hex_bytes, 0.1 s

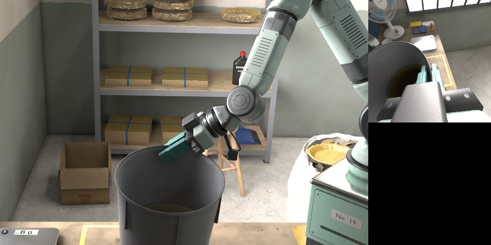R -22 580 1235, -80 60 6, -1 -11 99, 14. Camera 865, 1 38 93, 100 -4 0

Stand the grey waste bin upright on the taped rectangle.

8657E28778A780177CFFF
